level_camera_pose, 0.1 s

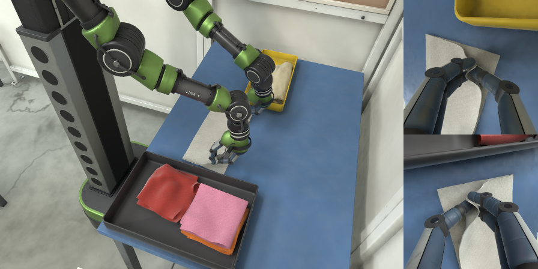R 50 866 641, -47 88 5, -79 -45 41, 0, tips 0 -3 146, 12 4 146, -12 5 148. L 161 867 872, -37 88 29, 85 45 -28, 0, tips 0 5 145, 12 -2 146, -12 -3 148. Base. Camera 892, 0 75 66, 100 0 0
R513717410453588505421455541000t500500500i500500500m500500500 L540717468463588529585545472000t500500500i500500500m500500500 B500500500

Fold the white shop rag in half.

Rt500519488i500487493m500484490 Lt500482489i500513493m500517491
